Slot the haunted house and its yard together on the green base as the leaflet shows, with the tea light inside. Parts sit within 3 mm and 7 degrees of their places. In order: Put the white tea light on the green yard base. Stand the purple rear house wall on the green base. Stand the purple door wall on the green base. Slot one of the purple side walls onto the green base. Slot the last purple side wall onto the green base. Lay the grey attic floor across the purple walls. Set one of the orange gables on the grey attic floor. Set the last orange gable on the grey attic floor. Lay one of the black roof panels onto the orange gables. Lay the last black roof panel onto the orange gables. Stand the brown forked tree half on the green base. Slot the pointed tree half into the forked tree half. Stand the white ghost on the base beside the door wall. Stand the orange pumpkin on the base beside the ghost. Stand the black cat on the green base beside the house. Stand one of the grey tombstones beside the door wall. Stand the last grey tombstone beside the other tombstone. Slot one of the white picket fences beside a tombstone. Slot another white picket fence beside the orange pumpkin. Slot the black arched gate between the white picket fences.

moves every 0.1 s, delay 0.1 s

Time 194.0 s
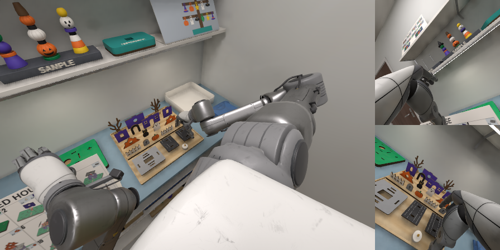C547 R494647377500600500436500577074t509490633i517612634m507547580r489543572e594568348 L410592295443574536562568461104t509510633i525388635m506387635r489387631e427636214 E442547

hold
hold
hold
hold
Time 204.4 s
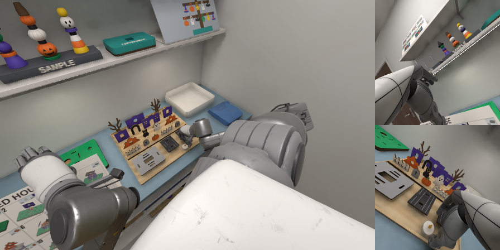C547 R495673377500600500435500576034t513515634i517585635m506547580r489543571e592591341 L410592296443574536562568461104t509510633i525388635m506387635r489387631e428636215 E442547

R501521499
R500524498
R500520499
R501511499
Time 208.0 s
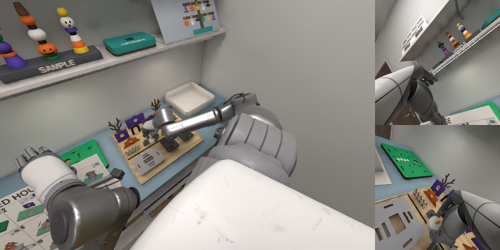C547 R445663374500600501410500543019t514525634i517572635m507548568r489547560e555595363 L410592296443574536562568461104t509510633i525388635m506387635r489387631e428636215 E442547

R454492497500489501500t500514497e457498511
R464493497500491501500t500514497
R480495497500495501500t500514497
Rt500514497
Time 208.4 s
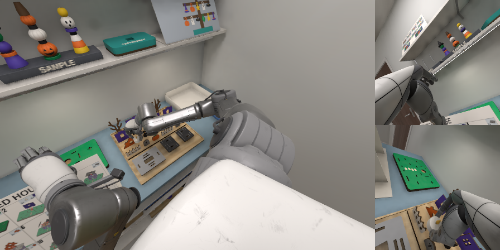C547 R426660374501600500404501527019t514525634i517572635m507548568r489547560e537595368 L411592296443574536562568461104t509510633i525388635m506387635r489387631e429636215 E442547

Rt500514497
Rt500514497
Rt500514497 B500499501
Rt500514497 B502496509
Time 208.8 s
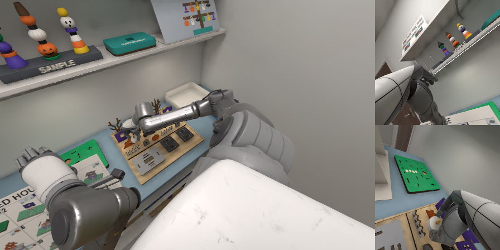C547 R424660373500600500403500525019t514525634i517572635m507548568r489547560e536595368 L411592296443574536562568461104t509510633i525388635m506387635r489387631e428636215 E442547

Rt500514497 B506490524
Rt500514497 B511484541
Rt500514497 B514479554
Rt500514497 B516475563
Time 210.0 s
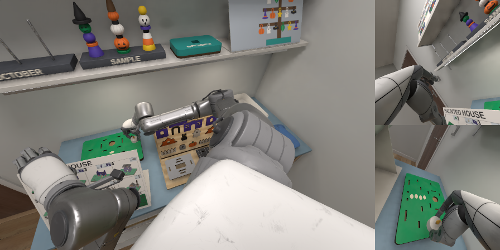C547 R424660373500600500403500525019t514525634i517572635m507548568r489547560e536595368 L411592295443574536562567461104t509510633i525388635m506387635r489387631e429636214 E442547

Rt499514497
Rt499514497
Rt499514497
Rt499514497
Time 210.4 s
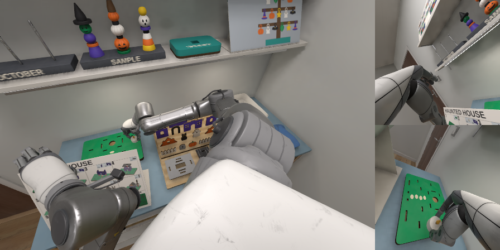C547 R424660374500600500403500525019t514525634i517572635m507548568r489547560e536595369 L411592296443574536562568461104t509510633i525388635m506387635r489387631e428636215 E442547

Rt499514497
Rt499514497
Rt499514497
R499499499t499514497 L499500498
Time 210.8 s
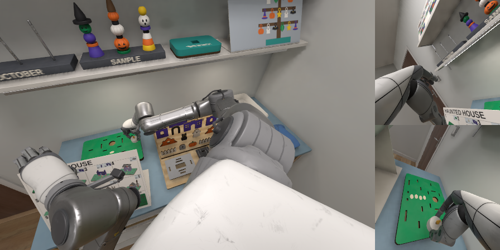C547 R424660373500600500403500525019t514525634i517572635m507548568r489547560e536595368 L411592296443574536562568461104t509510633i525388635m506387635r489387631e428636215 E442547

R490502501t499514497 L492504491500500499500
R478506503500499500500t499514497 L483508483499500498500
R467509505501498500500t499514497 L472513474499500498500e487505466
R460510507501497500500t498514497 L465516468499500498500e484505455
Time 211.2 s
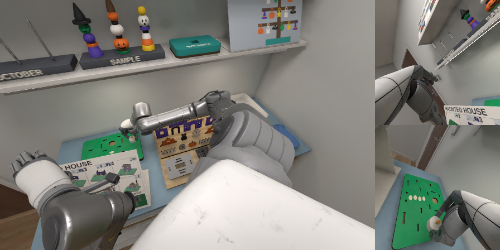C547 R419661374500600500403500525019t514525634i517572635m507548568r489547560e531597368 L407594292444575535563566460104t509510633i525388635m506387635r489387631e427637210 E442547

R456510508501497500500t498514497 L462518464498500497500e485504449
R455510508502497501500t498514497 L462519463498500497500e487502447
R456509509502498501500t498514497 L463519462498500497500e489499444
R456509509501498501500t498514497 L465519461498500497500e492496443
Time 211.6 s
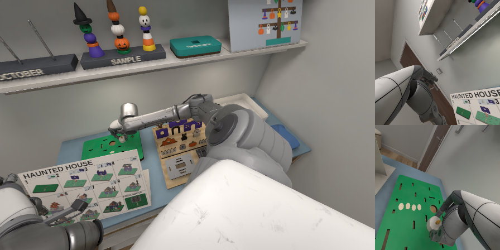C547 R401667378501600501402500520019t514525634i517572635m507548568r489547560e513599366 L392602279447578533566562458104t509510633i525388635m506387635r489387631e421639190 E442547

R458510508501498501500t498514497 L466519459498499497500e495493441
R462514507502498501500t498514497 L467520458498499497500e498491441
R474518505t498514497 L469520457498500497500e501488441
R487520502t498514497 L471520456498500497500e504485440
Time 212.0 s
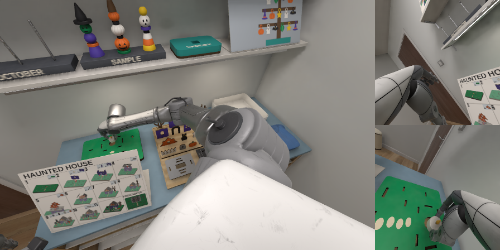C547 R384672382500600501401500517019t514525634i517572635m507548568r489547560e492600361 L377611262451582530569557456104t509510633i525388635m506387635r489387631e419636165 E442547

R497515501501500501500t498514497 L474519454499499497500e507482442
R500507500t498514497 L476519453498499497500
R501502500t498514497 L478519453498500497500
R501501499t498514497 L479520453498500498500
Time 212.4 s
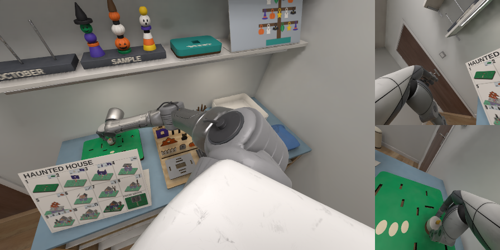C547 R380679384500600502401500517019t514525634i517572635m507548568r489547560e486601357 L365620243456585528572552455104t509510633i525388635m506387635r489387631e422628139 E442547

Rt498514497 L480520454498499498500e515474456
R501500499t498514497 L481518456498499497500e512474462
Rt498514497 L484514464e510479472
Rt498514497 L489510474499500499500e508486482
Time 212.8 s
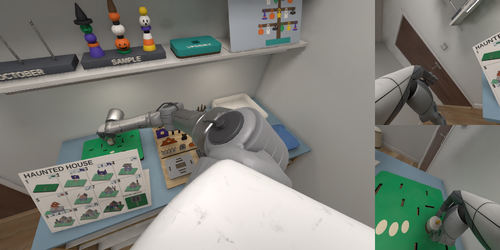C547 R380679384500600502401499517019t514525634i517572635m507548568r489547560e486602357 L356629224460588525574548453104t509510633i525388635m506387635r489387631e429617120 E442547

Rt498514497 L495505485
Rt498514497 L499501495
Rt498514497
Rt497514497
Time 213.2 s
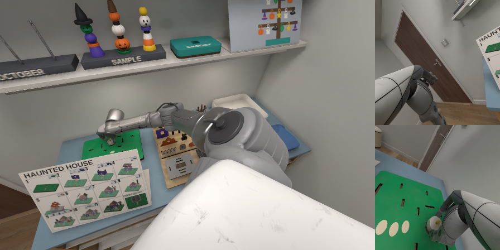C547 R380680384500600502401499517019t514525634i517572635m507548568r489547560e486602357 L352632216461589525575546453104t509510633i525388635m506387635r489387631e432613114 E442547

Rt497514497
Rt497514497
R502499500t497514497 L502499500
Rt497514497
R502499500t497514497 L502500501
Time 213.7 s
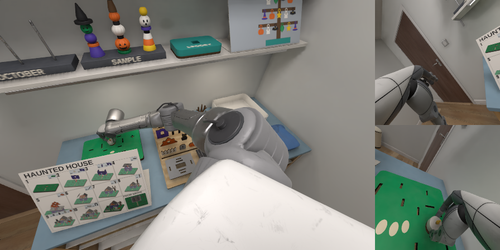C547 R380680384500600502401499517019t514525634i517572635m507548568r489547560e486602357 L353632217461589525575546453104t509510633i525388635m506387635r489387631e432613115 E442547

Rt497514497
Rt497514497 L502499500
Rt497514497i502487497
R502499500t497514497
R502500501t497514497
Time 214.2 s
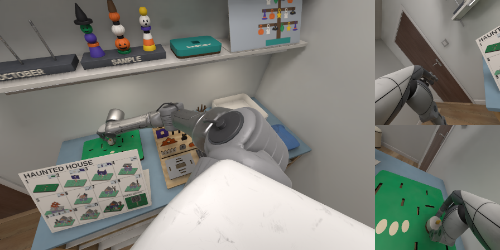C547 R380680384500600502401499517019t514525634i517572635m507548568r489547560e486602357 L353632217461589525575546453104t509510633i525388635m506387635r489387631e432614115 E442547

R502501501499500500500t497514497
R501501500t497514497
R501501500t497514497
R501501500t497514497
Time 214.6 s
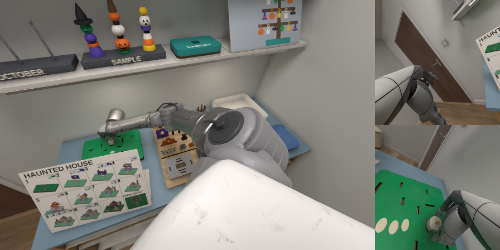C547 R380681384500600501401500517019t514525634i517572635m507548568r489547560e486602357 L353632217461589525575546453104t509510633i525388635m506387635r489387631e432614115 E442547

R501501500t497514497
R501501499t497514497
R501501499t497514497
R502502500t497514497
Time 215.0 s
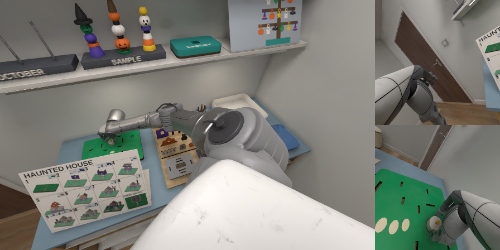C547 R380682384500600501401499517019t514525634i517572635m507548568r489547560e485602356 L353632217461589525575546453104t509510633i525388635m506387635r489387631e432614115 E442547

Rt497514497
Rt497514497
Rt497514497
Rt497514497
Rt497514497
Rt497514497
Rt497514497
R501500499t497514497
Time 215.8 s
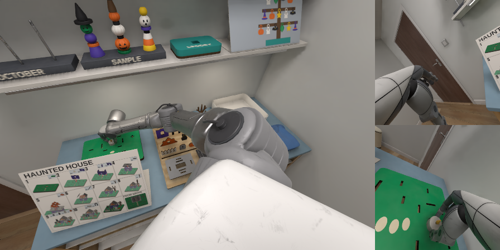C547 R380682384500600501401499517019t514525634i517572635m507548568r489547560e485603356 L353632217461589525575546453104t509510633i525388635m506387635r489387631e432614115 E442547

R501501499t497514497
R501502499501500501500t497514497
Rt497514497
Rt497514497
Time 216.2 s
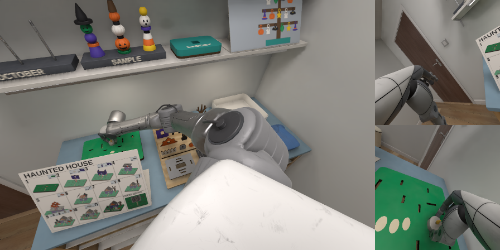C547 R380683384499600502401499517019t514525634i517572635m507548568r489547560e485603355 L353632217461589525575546453104t509510633i525388635m506387635r489387631e432614115 E442547

Rt497514497
Rt497514497
Rt498508498i501493498
R501498499t500501500i500499500
Rt500499500i500501500
hold
Rt500499500i500501500
Rt500499500
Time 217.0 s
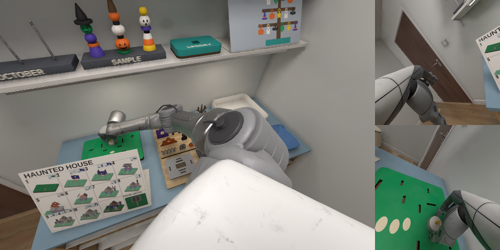C547 R380683384499600502401499517022t514523634i517574635m507548568r489547560e485603355 L353632217461589525575546453104t509510633i525388635m506387635r489387631e432614115 E442547

R502498500t499496500i500504500
R502497500t499495500i500507500m500499505r500498505
R501491500m500498508r500499506
R501480500t500499500m500498508r500499506
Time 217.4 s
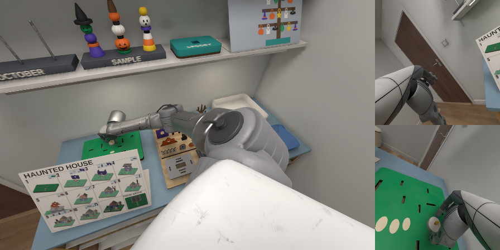C547 R380682384499600502401499517028t513519634i517580635m507547571r489545563e485603355 L353632217461589525575546453104t509510633i525388635m506387635r489387631e432614115 E442547

R505469500500501500500i499502500m500500507r500499505
R512460502500503500500r500498505
R522459507500506500500m500501503
R535465512500510500500
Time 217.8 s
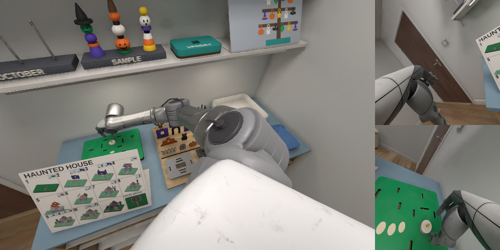C547 R383668385499600503402498520029t513519634i516583635m507547579r489544570e492600361 L353632217461589525575546453104t509510633i525388635m506387635r489387631e432614115 E442547

R545473515500513500500
R550480517500515501500
R552485518500516501500e547495510
R553488519500516500500
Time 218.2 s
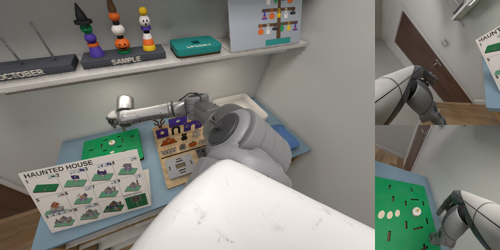C547 R401658392498600504408496539030t513519634i516583635m507547580r489543571e511598367 L353632217461589525575546453104t509510633i525388635m506387635r489387631e432614115 E442547

R553489518500515500500
R552490518500516501500
R552489518500516501500
R552489518500516500500
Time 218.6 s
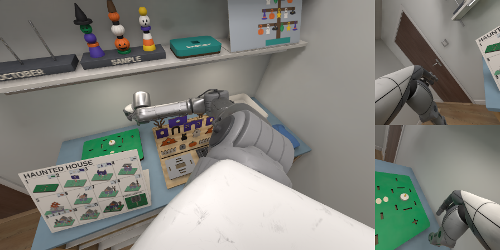C547 R423653400497600505420495559030t513519634i516583635m507547580r489543571e531595369 L353632217461589525575546453104t509510633i525388635m506387635r489387631e431614115 E442547

R549490517500515500500
R542492515500513500500
R530494510500509500500
R515497504
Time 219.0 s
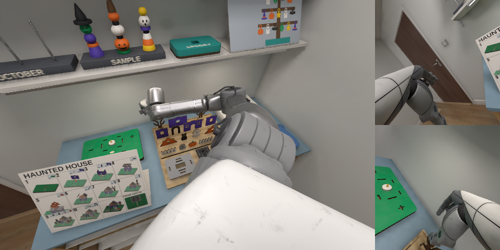C547 R442649407497600506433494574030t513519634i516583635m507547580r489543571e546591369 L353632217461589525575546453104t509510633i525388635m506387635r489387631e431614115 E442547

hold
hold
R500499499
hold
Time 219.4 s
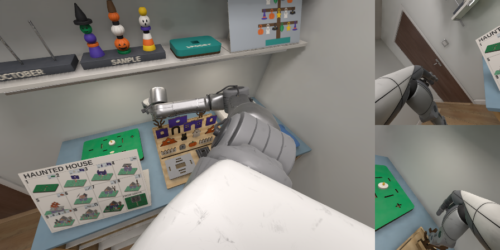C547 R444648407498600506434494575030t513519634i516583635m507547580r489543571e549590368 L353632217461589525575546453104t509510633i525388635m506387635r489387631e431614115 E442547

R503498499500501500500t500501500i500498500
R513495502500505500500t501505500i500495500
R526491506500510501500t501508500i500492500e516489500
R538489511500514501500t501510500i500490500e524486498
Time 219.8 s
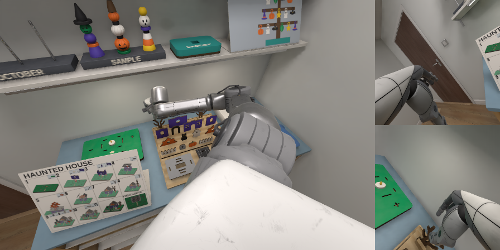C547 R447647408498600506438494579025t514522634i516579635m507547580r489543571e551590368 L353632217461589525575546453104t509510633i525388635m506387635r489387631e431614115 E442547

R546491514500516501500t502510500i501490500e528486495
R549499517500515500500t500503499i501495499
R549506519500512500500t500498500i500499500
R546514520500510500500t500500501i500498500
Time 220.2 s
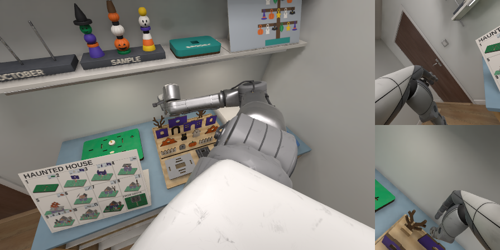C547 R466645415498600506457493590011t515531634i517569635m507547580r489543571e563584366 L352632217461589525575546453104t509510633i525388635m506387635r489387631e431614115 E442547

R542519519500508500500t500502501
R530523514500505500500t501504500i500498500
R517524507t500506499i500494499
R507518502501501500500t500502500i499500500
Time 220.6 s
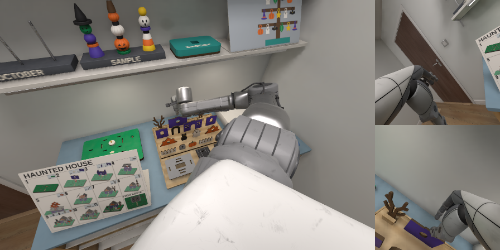C547 R481654422498600506466494594009t516532634i517568635m507547580r489543571e571583362 L352632217461589525575546453104t509510633i525388635m506387635r489387631e431614115 E442547

R503509500
R501503499
Ri500501500
R500499498
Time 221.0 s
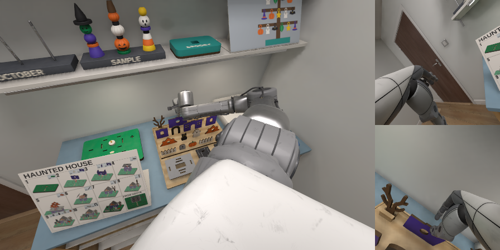C547 R483658423498600507466493594008t516534635i516567635m507547580r489543571e571587360 L352632217461589525575546453104t509510633i525388635m506387635r489387631e431614115 E442547

hold
R500499499
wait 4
R500499498
hold
hold
hold
Re498489506
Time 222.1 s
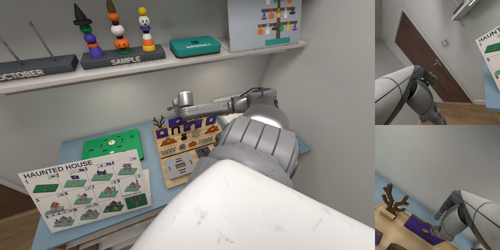C547 R482659422498600507466493594008t516533635i517567635m507547580r489543571e571587360 L352632217461589525575546453104t509510633i525388635m506387635r489387631e431614115 E442547

R500499499e495473514
Re492465517
Re489463517
Re488465515
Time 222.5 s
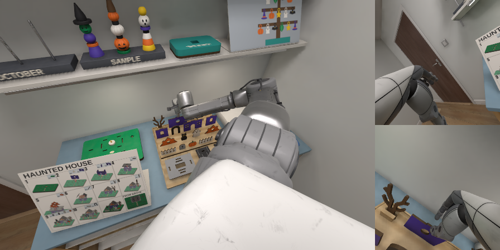C547 R482659422498600507466493594008t516533635i517567635m507547580r489543571e569578365 L352632217461589524575546453104t509510633i525388635m506387635r489387631e431614115 E442547

Re487468513
Re487471511
Re485476510
Re485478509
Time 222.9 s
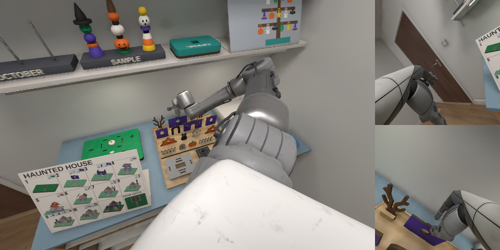C547 R482658422498600507466492594008t516533635i517567635m507547580r489543571e564564370 L352632217461589524575546453104t509510633i525388635m506387635r489387631e431614115 E442547

Re485479508
Re487481506
Re486482506
Re486484506
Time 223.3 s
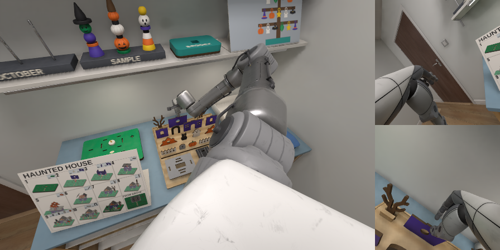C547 R482658423498600507467492594008t516533635i517567635m507547580r489543571e559555373 L352632217461589525575546453104t509510633i525388635m506387635r489387631e431614115 E442547

Re487486505 Le498501500
Re487486504
R501498499e486485504
Re485485504
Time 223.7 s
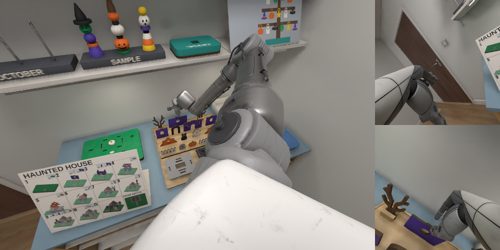C547 R482659422498600507466493594008t516533635i517567635m507547580r489543571e553549376 L352632217461589524575546453104t509510633i525388635m506387635r489387631e431614115 E442547

Re483487504
Re486490503
hold
hold
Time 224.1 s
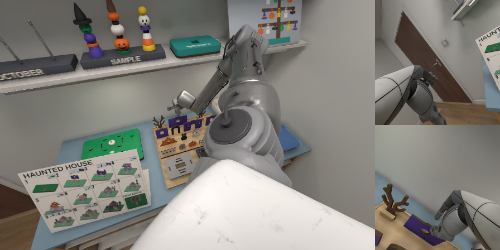C547 R482658423498600507466492594008t516533635i517567635m507547580r489543571e547543377 L353632217461589524575546453104t509510633i525388635m506387635r489387631e431614115 E442547

hold
R501510499
R501520499499500500500
R501522498 L500500499
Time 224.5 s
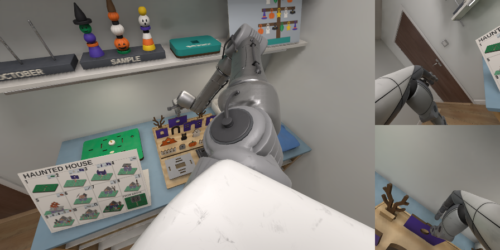C547 R482660423498600507466493594008t516533635i517567635m507547580r489543571e546544377 L352632217461589525575546453104t509510633i525388635m506387635r489387631e431614115 E442547

R501518499e492512503
R501510499e493509501
R501503498e496503501
hold
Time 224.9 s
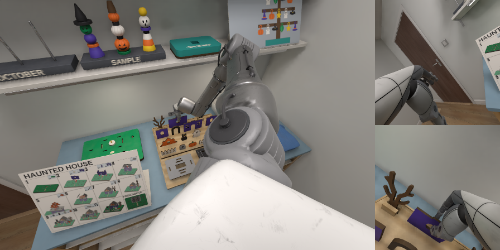C547 R483668422498600506466494594008t516533635i517567635m507547580r489543571e543550378 L353632217461589525575546453104t509510633i525388635m506387635r489387631e431614114 E442547

hold
Rt501503499i500499500
R500500500t501506500i500496501
Ri500496500
